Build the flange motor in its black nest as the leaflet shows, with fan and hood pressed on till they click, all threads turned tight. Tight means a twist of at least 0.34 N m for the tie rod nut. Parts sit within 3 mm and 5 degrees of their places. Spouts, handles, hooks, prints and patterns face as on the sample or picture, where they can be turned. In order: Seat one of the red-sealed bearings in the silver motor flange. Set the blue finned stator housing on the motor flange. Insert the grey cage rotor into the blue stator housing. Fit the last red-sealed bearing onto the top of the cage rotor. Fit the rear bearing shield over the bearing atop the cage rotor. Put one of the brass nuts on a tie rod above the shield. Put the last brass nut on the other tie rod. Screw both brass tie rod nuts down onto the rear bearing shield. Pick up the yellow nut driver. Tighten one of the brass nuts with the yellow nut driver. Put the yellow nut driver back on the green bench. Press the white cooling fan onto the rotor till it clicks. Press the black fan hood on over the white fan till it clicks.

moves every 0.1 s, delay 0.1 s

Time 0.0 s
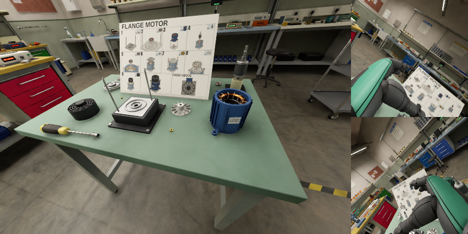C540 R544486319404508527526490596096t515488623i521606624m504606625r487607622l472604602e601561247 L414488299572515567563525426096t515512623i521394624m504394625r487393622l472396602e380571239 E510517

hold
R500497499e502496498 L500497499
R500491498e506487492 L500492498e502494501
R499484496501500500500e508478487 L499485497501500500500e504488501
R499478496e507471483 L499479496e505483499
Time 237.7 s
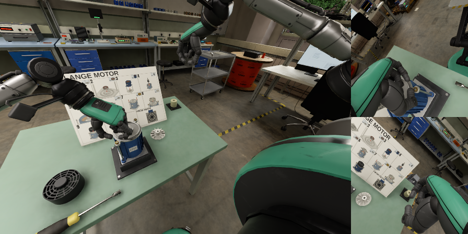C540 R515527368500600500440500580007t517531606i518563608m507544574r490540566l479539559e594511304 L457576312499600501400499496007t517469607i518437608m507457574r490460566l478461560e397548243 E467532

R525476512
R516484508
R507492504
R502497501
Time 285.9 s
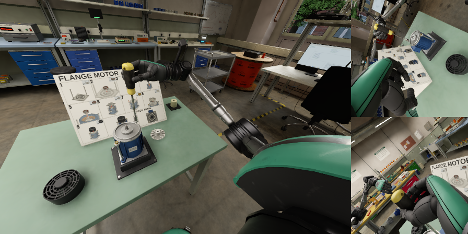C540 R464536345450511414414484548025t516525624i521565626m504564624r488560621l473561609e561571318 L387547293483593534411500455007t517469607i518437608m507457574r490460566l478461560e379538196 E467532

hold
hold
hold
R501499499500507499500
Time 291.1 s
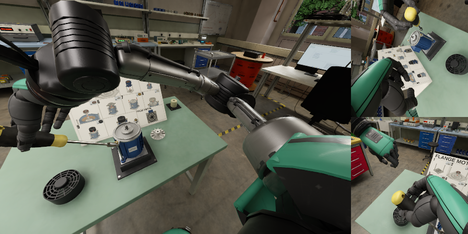C540 R432548284456585472435492576025t513525625i521564625m504565625r487562621l473561609e534538328 L387547293483593534411500455007t517469607i518437608m507457574r490460566l478461560e379538196 E467532

R491548483509500487500
R491550484509500486500
R491550484510500486500
R491550484510500487500e463503485
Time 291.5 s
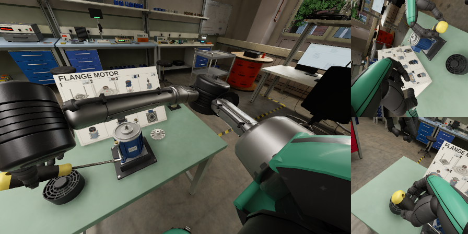C540 R429569278474595484434495575025t514525625i521564625m504564625r488561621l473561609e520539324 L387547293483593534411500455007t517469607i518437608m507457574r490460566l478461560e379538196 E467532

R491550484510501487500e463504483
R491550484510501487500e462507479
R491550483510500487500e463508477
R491547484509500487500e466513475
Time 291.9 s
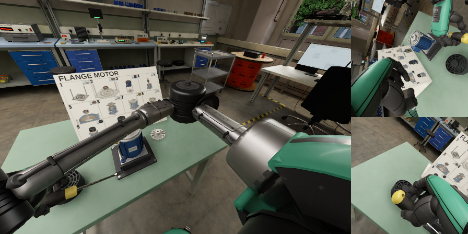C540 R425592271493600498434497575025t514525625i521564625m504564625r488561621l473561609e504542316 L387547293483593534411500455007t517469607i518437608m507457574r490460566l478461560e379538196 E467532

R492543487508500489500e473526475
R494534491506500493500e485532480
R498526494503500496500e494530487
R500521497e501526492
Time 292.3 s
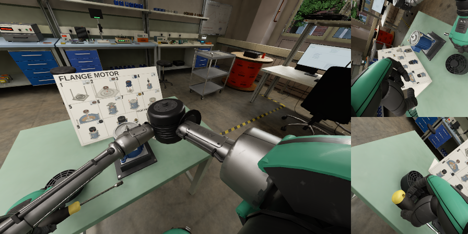C540 R423607268505600506434499575025t515525625i521565625m504564625r488561621l473561609e497553308 L387547293483593534411500455007t517469607i518437608m507457574r490460566l478461560e379538196 E467532

R500520499e504526494
R500517500e506524494
R501515500e506521494
R500508500e503513496
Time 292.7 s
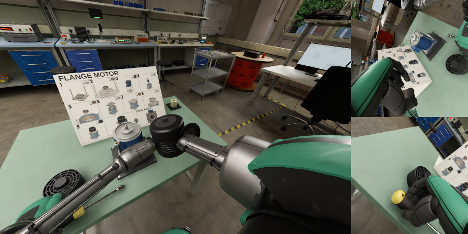C540 R423614267505600506434499575025t515525625i521565625m504564624r488561621l473561609e498562306 L387547293483593534411500455007t517469607i518437608m507457574r490460566l478461560e379538196 E467532

hold
hold
R500499500500500500500
hold
hold
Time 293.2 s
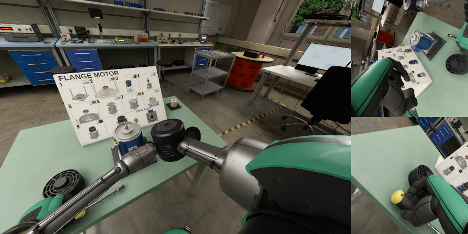C540 R423616267505600506434499575025t515525625i521565625m504564624r488560621l473561609e499565305 L387547293483593534411500455007t517469607i518437608m507457574r490460566l478461560e379538196 E467532

R501500500
R502500500
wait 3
R500500500
R500502500e502506498
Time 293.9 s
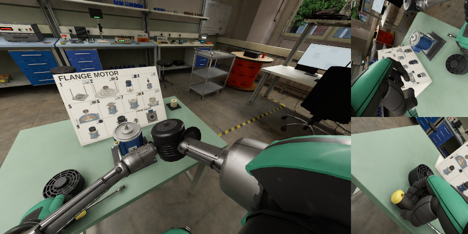C540 R424616267505600506434499575025t515525625i521565625m504564624r488560621l473561609e499565305 L387547293483593534411500455007t517469607i518437608m507457574r490460566l478461560e379538196 E467532

R500504500e503510496
R500505500e504511496
R500505500e503510496
R500499500t506543480m501488495r500498500e500499500
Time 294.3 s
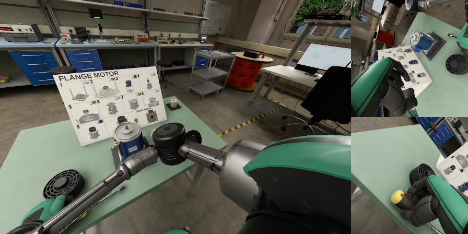C540 R423617268505600506434499575025t515525625i521565625m504564624r488560621l473561609e500568304 L387547293483593534411500455007t517469607i518437608m507457574r490460566l478461560e379538196 E467532

R501499500
hold
hold
hold
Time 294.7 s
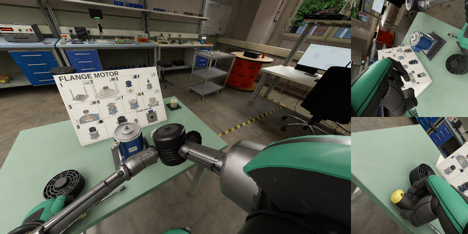C540 R423618268506600506434499575025t516525624i521565625m505564624r487561621l473561609e500568304 L387547293483593534411500455007t517469607i518437608m507457574r490460566l478461560e379538196 E467532

hold
Rt504537485i499479492m500489496
R500499500t501516496i499491498m500495499r500499500e502506498
Rt500499500i500501500m500501500r500501500e502507498
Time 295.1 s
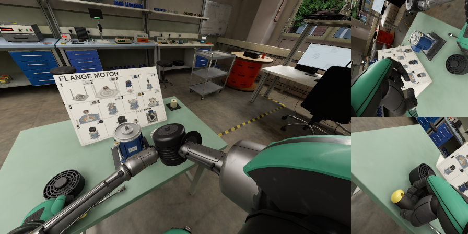C540 R423618268506600506434499575025t516525625i521565625m505564625r487560621l473561609e501569304 L387547293483593534411500455007t517469607i518437608m507457574r490460566l478461560e379538196 E467532

R500499500500500500500t500499500l500501500
Rt500499500i500502500m500502500r500502500l500503500
Rt500499500i500502500m500502500r500503500l500504500
Rt500496500i500504500m500504500r500506500l500506500
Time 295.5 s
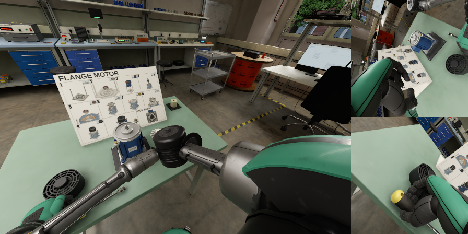C540 R423617267506600506434499575030t516522625i521568626m505567625r487562621l473563609e501570304 L387547293483593534411500455007t517469607i518437608m507457574r490460566l478461560e379538196 E467532

Rt499492499i500509499m500510500r500511500l500512500
Rt499494499r500512500l500513500
Rt499497500i500505500m500505500
Rt499501500i500501500m500501500r500505500
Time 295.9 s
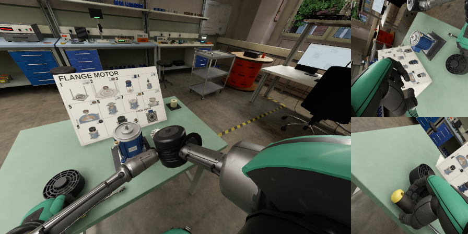C540 R423617268506600506434499575045t516516624i521576625m504576625r487574621l473576609e501570304 L387547293483593534411500455007t517469607i518437608m507457574r490460566l478461560e379538196 E467532

hold
Rt500501500
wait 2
Le500496498
Le500490495
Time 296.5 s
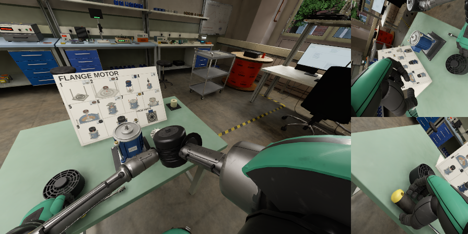C540 R423617268506600506434499575044t515517624i521576625m504576625r487577621l473578609e501570304 L387547293483593534411500455007t517469607i518437608m507457574r490460566l478461560e379538196 E467532

Le500486493
L501499500e500485494
Le501485493
L500499500e501487495
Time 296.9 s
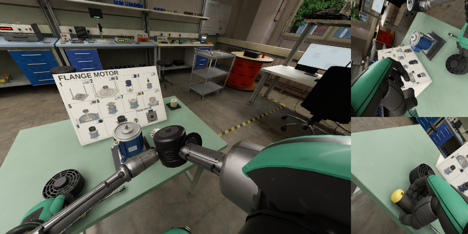C540 R424617267506600506434499575044t515517624i521576625m504576625r487577621l473578609e501570304 L388546293483593534411500455007t517469607i518437608m507457574r490460566l478461560e379531192 E467532

Le502484493
R501500499t500498500i500502500m500502500r500502501l500502500 L501501500t500503500i499497500
R500494500 L506499504501499500500t500508500i499492500
R501491500r500502500l500502500 L514504510500497500500t499508500
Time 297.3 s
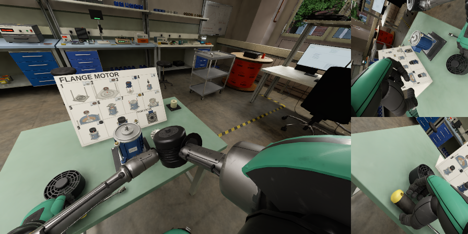C539 R423617268506600506434499575047t515516624i521578625m504577625r487578622l473580609e501570304 L388548294483593534411500455011t517472606i517434608m507457574r490460566l478461560e379529192 E467532

R500483501 L525503519500495500500e500494510
R500479500 L535504526500493500500
R500480500 L542505530500492501500
R501487500 L545507531500492500500
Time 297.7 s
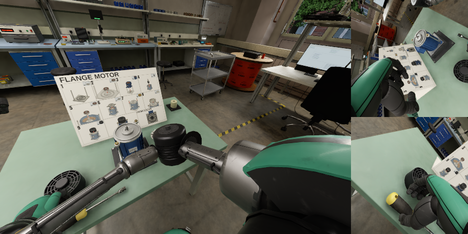C539 R423610268506600506434499575048t515515624i521578625m504578625r487579621l473581609e500567305 L401550304480593532415500447019t516477606i517429608m507457574r490460566l478461560e379526199 E467532

R500493500 L545507532501492500500e504490531
L545507533501491500500
L545506532501491500500
L545506532501491500500
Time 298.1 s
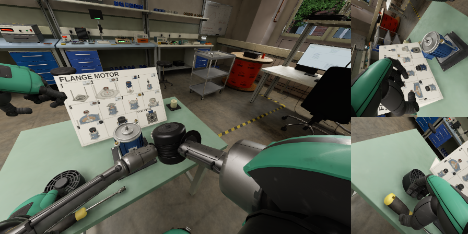C539 R423608268506600506434499575048t515515624i521578625m504578625r487579621l473581609e500567305 L420553317476593529423500436019t516477606i517429608m507457574r490460566l478461560e382522213 E467532

L545506532501491500500e515487540
L545506533501491500500e520485542
L545506533501491500500e525486544
L545505533501491501500e529488544
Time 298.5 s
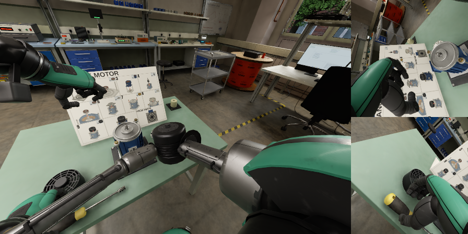C540 R423607268506600506434499575048t515515624i521578625m504578625r487579621l473581609e500567304 L439555330472592526432500427019t516477606i517429608m507457574r490460566l478461560e390516230 E467532

L545506532501491501500e532492543
L545506532501492500500e535493540
L544507532501492500500e539494538
L543508531501491500500e542497536
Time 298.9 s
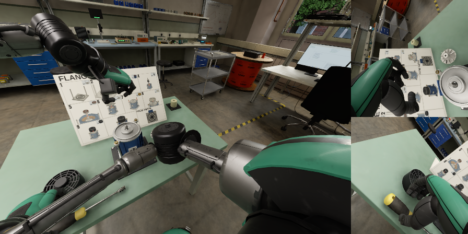C540 R423607268506600506434499575048t515515624i521578625m504578625r487579621l473581609e500567304 L458558343469592523441500419019t516477606i517429608m507457574r490460566l478461560e406512248 E467532

L540512529501491500500e543502534
L537515527501491500500
L532521523501491500500e537518526
L526527519500491500500e532527523
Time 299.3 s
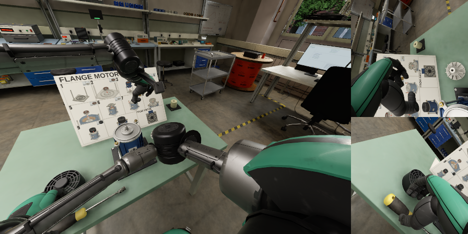C539 R423608268506600506434499575048t515515624i521578625m504578625r487579621l473581609e499567305 L474565355466592519452500412019t516477606i517429608m507457574r490460566l478461560e423516260 E467532

L520533516500491500500e527534519
L516537513501491501500e525531515
L512541510501491501500
L508546506501491501500
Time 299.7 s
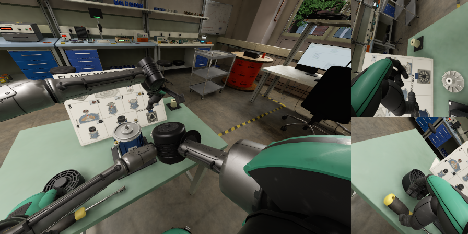C540 R424607267506600506434499575048t515515624i521578625m504578625r487579621l473581609e500567304 L482579360463592514464500407019t516477606i517429608m507457574r490460566l478461560e434528266 E467532

L504550503501491500500
L501553501501492500500
L500552501500492500500e516524502
L500547500500493500500e519518503
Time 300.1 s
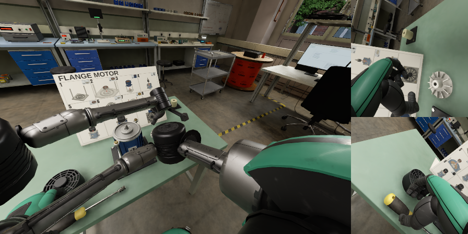C540 R424607267506600506434499575048t515515624i521578625m504578625r487579621l473581609e500567304 L483601361462592510476500403019t516477606i517429608m507457574r490460566l478461560e441539268 E467532

L501534500501495500500e516509502
L500516499501497500500
L500503500
hold
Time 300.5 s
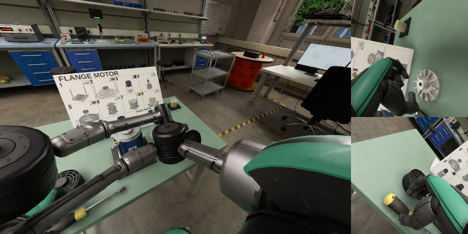C540 R423607268506600506434499575048t515515624i521578625m504578625r487579621l473581609e499567304 L483611361461592508481501402019t516477606i517429608m507457574r490460566l478461560e445542269 E467532

L500500500
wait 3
L499499500
hold
hold
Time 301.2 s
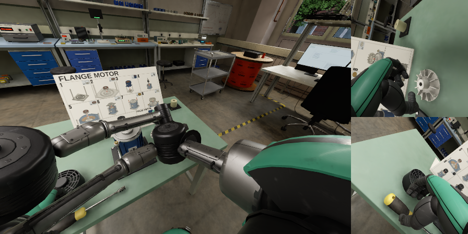C540 R423607268506600506434499575048t515515624i521578625m504578625r487579621l473581609e500567304 L482611361461592508481501402019t516477606i517429608m507457574r490460566l478461560e445542269 E467532

hold
Le502496501
Le504491501
L501499500e505489501
Le504492501
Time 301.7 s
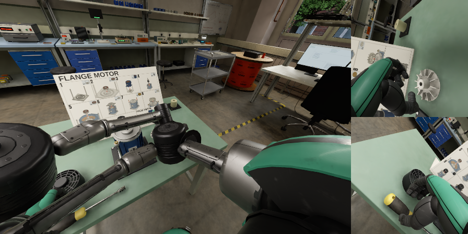C540 R423607268506600506434499575048t515515624i521578625m504578625r487579621l473581609e500567304 L482611361461592508481501402019t516477606i517429608m507457574r490460566l478461560e446539269 E467532

hold
L500499500
hold
hold
R501499498
